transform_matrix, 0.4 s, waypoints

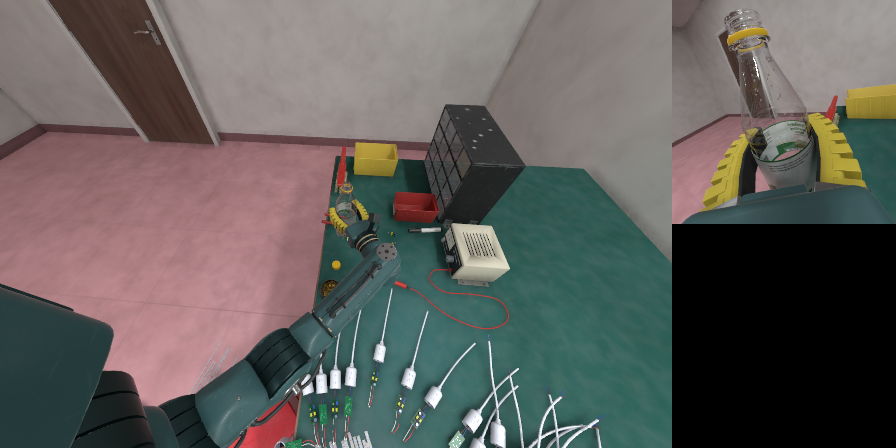R 148 537 967, -55 83 -1, 83 55 0, 54. Base. Head 98 52. Camera 189 75 1478, -8 61 -79, 99 13 0
matrix: -0.001 0.835 -0.550 0.148 0.009 0.550 0.835 0.537 1.000 -0.004 -0.009 0.967; gripper: 0.054
base: 0.000 0.000 0.000
head: 1.705 0.908

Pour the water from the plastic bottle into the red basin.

matrix: -0.004 0.836 -0.549 0.148 0.011 0.549 0.835 0.537 1.000 -0.003 -0.011 0.967; gripper: 0.044
base: 0.000 0.003 -0.008
